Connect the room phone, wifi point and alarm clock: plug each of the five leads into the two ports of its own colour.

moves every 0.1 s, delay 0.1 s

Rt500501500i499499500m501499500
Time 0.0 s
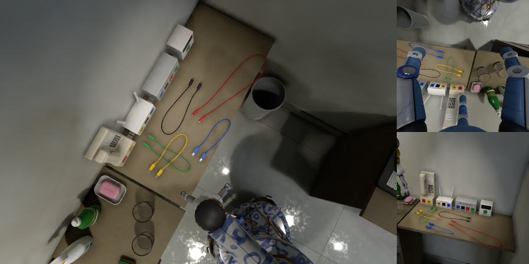C584 R504758220500600499424499435142t500418647i571541647m429541647e563696164

Rt500504500i494496501m506496501
Rt500522506i477487506m523487506
Rt500536507i476486505m524486505
Rt500536505i476486503m524486503
Rt500540498i476486500m524486500
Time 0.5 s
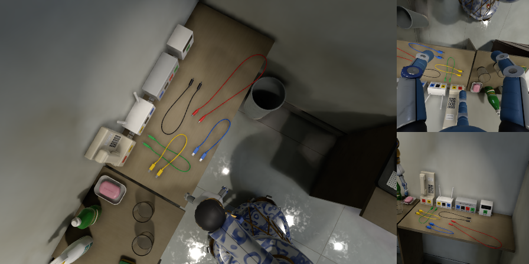C584 R504758220500600499424500435108t500438652i553531651m447531651e563696164

Rt500542489i476486497m524486497
Rt500541483i479488496m521488496
Rt500537476i486492495m514492495
Rt500531470
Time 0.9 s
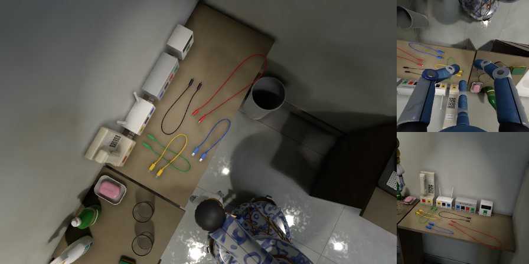C584 R504758220500600499424500435029t500491644i526515650m474515650e563696164

Rt500524472
Rt500516480
Rt500507485
hold
